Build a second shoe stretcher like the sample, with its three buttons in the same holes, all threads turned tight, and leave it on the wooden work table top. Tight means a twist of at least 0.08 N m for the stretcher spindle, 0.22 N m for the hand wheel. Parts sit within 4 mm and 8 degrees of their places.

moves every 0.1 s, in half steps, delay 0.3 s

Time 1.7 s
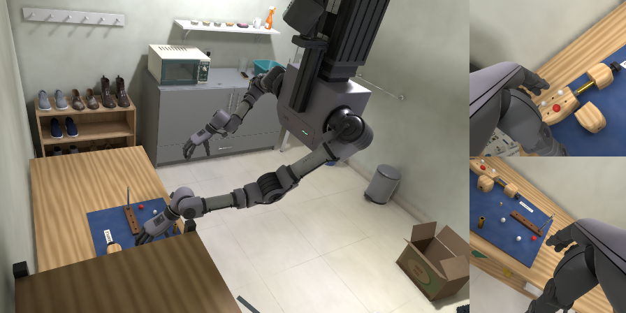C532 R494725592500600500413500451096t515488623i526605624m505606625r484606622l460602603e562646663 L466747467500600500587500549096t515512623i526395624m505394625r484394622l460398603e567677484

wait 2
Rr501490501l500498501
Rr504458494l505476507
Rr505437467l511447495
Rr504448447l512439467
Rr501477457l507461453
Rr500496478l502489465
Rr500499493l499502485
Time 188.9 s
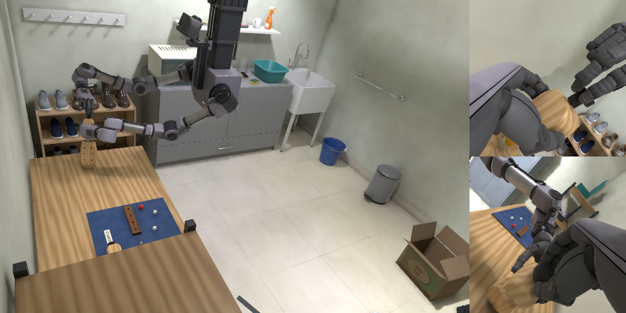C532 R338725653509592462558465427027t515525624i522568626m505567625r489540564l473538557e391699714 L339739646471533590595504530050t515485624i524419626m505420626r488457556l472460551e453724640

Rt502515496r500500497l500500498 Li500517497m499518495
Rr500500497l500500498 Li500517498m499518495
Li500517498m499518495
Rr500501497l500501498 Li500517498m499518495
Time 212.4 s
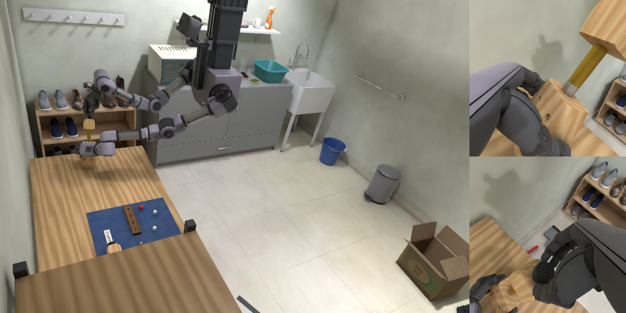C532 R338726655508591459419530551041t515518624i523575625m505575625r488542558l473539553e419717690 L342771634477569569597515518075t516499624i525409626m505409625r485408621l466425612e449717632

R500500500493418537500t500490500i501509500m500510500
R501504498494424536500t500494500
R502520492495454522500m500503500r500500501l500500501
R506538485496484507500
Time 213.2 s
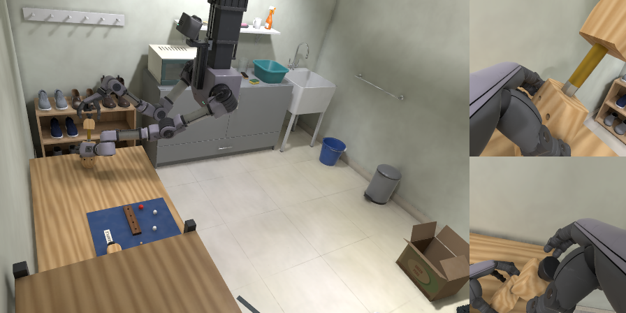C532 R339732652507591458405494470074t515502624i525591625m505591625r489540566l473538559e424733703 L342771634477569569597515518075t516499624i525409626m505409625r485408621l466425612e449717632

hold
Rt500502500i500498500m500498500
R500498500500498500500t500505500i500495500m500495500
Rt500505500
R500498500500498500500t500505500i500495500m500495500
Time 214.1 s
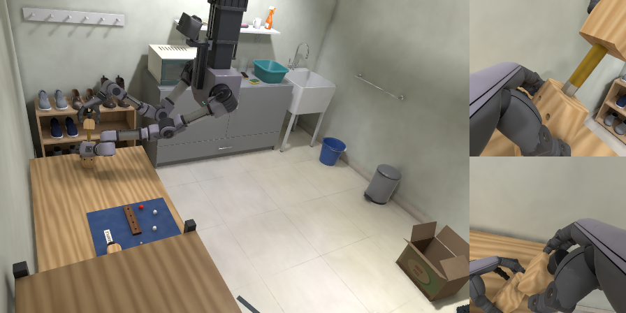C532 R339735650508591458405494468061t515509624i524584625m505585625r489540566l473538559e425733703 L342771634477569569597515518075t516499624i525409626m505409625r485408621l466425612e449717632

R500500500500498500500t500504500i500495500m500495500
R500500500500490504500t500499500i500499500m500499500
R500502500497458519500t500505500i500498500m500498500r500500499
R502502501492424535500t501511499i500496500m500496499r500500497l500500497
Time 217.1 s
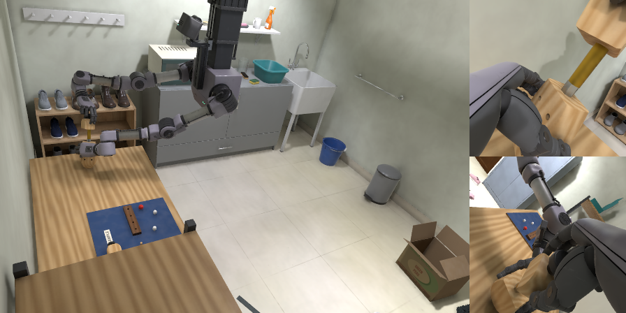C532 R339735651508591458571465439056t515510625i524582625m505582625r488542556l472539551e390691711 L342771634477569569597515518075t516499624i525409626m505409625r485408621l466425612e449717632

Rm500502500r500499505l500500505
hold
hold
R500498500r500500501l500500501
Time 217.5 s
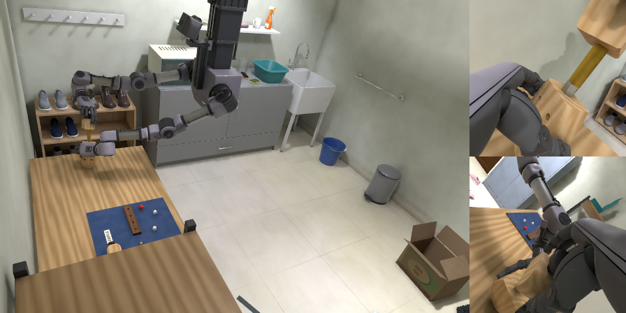C532 R339735651508591458571465439071t515503625i524590626m505590625r489540563l473537557e390691711 L342771634477569569597515518075t516499624i525409626m505409625r485408621l466425612e449717632

hold
R501496503
R500482509
R498468515
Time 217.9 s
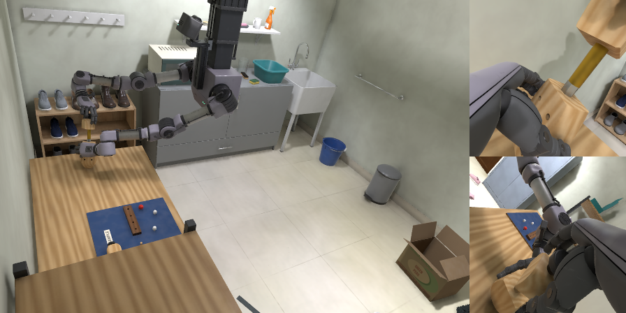C532 R339735651508591458571465439072t515503625i524590625m505590625r489540565l473538560e390690711 L342771634477569569597515518075t516499624i525409626m505409625r485408621l466425612e449717632

R497460519
R497462517
R500478509
hold
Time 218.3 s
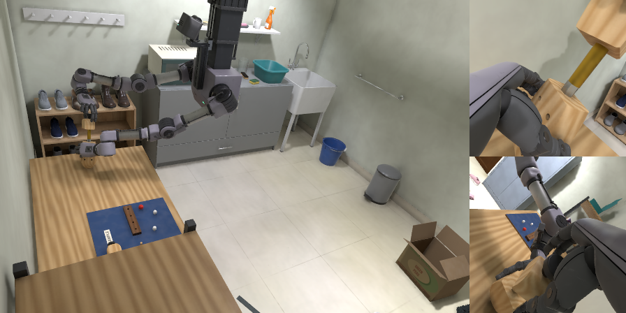C532 R339730653508591458571466439072t515503624i524590625m505590625r489540566l473538560e390695713 L342771634477569569597515518075t516499624i525409626m505409625r485408621l466425612e449717632

hold
R500500500
Rt500499500i500501500m500501500
hold
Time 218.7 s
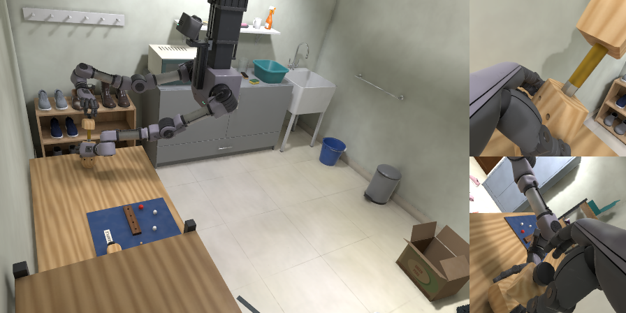C532 R339726655508591458571465439072t515503624i524590625m505590625r489540566l473538560e390695714 L342771634477569569597515518075t516499624i525409626m505409625r485408621l466425612e449717632

R500500500500502500500
hold
R500500500501502498500
R500500500501504498500
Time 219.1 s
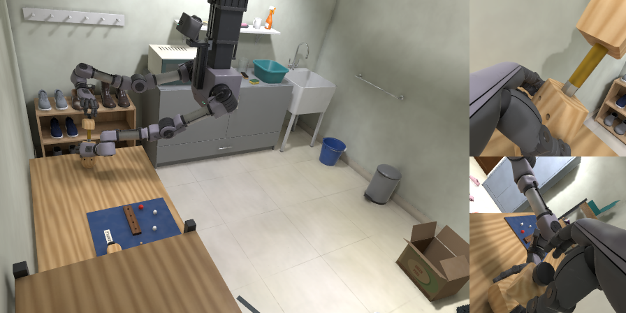C532 R338726655508591458571465438074t514502624i525591626m505591625r489540566l473538560e390696714 L342771634477569569597515518075t516499624i525409626m505409625r485408621l466425612e449717632

R500500500501506498500
R500502500502530488500
R501500498506558473500
R504502500506572464500
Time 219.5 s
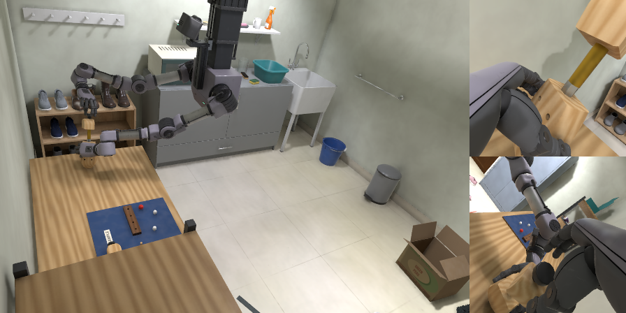C532 R338726655508591459569465436074t514502624i525591626m505591625r489540566l473538560e390698715 L342771634477569569597515518075t516499624i525409626m505409625r485408621l466425612e449717632

R501500498504578463500
R500500500506580464500
R501502498507582463500
R501502498506580464500
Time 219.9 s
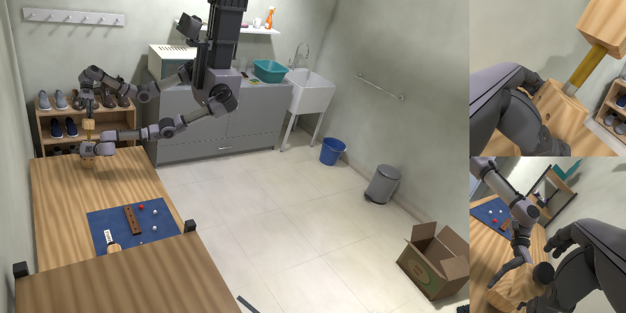C532 R338726655508591459521458411074t514502624i525591626m505591625r489540566l473538560e397718722 L342771634477569569597515518075t516499624i525409626m505409625r485408621l466425612e449717632

R501500498506580464500
R501500498506580464500
R499502497507580463500
R499514490505556475500
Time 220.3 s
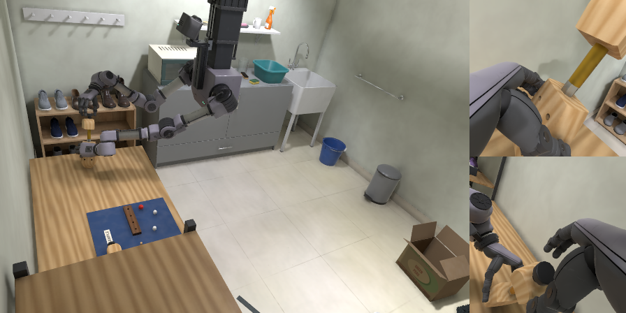C532 R338726655508591459455466417074t514502624i525591626m505591625r489540566l473538560e409730720 L342771634477569569597515518075t516499624i525409626m505409625r485408621l466425612e449716632

R496530482503524490500
R498538478
R502536480
R503526486
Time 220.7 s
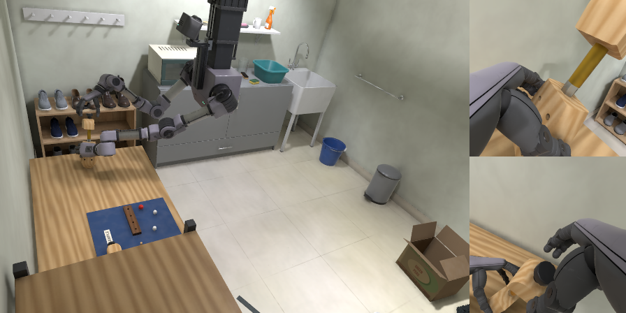C532 R338729653508590458420480443074t514502624i525591626m505591625r489540566l473538560e417733711 L342771634477569569597515518075t516499624i525409626m505409625r485408621l466425612e449716632

hold
hold
hold
R500500500501502498500t501502500i500498500m500498500
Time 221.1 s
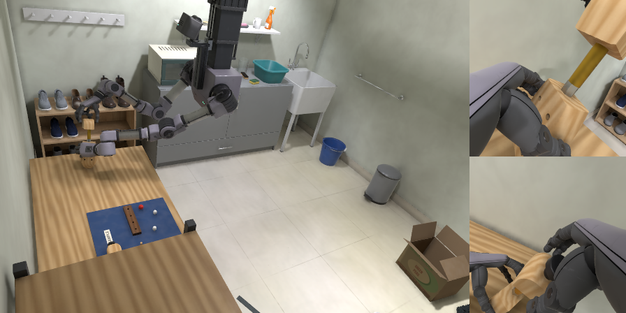C532 R338734650508591458420481443074t514502624i525591626m505591625r489540566l473538560e420734709 L342771634477569569597515518075t516499624i525409626m505409625r485408621l466425612e449717632

R500500500501504498500t501504500i500495500m500495500
R500500500501506498500t500504500
R500502500501506498500t500504500i500495500m500495500
Rt500504500i500495500m500495500
